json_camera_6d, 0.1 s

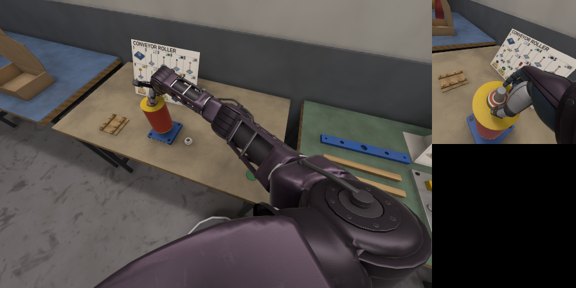R -275 -194 659, -45 54 71, -21 -84 50, 33, tips 12 8 105, 12 70 105, 5 37 62, -8 34 55, -18 33 50. Base. Camera 693, 0 -52 -85
{"arm": {"position": [-0.275, -0.194, 0.659], "rotation": [-0.868, -0.081, -0.491, -0.206, -0.840, 0.502], "gripper": 0.033, "thumb": [0.012, 0.008, 0.105], "index": [0.012, 0.070, 0.105], "middle": [0.005, 0.037, 0.062], "ring": [-0.008, 0.034, 0.055], "little": [-0.018, 0.033, 0.050]}, "base": [0.000, 0.000, 0.000]}

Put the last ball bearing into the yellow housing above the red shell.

{"arm": {"position": [-0.275, -0.195, 0.656], "rotation": [-0.868, -0.081, -0.491, -0.206, -0.840, 0.502], "gripper": 0.019, "thumb": [0.012, 0.018, 0.105], "index": [0.012, 0.059, 0.105], "middle": [0.005, 0.037, 0.062], "ring": [-0.008, 0.034, 0.055], "little": [-0.017, 0.033, 0.050]}, "base": [0.000, 0.000, 0.000]}
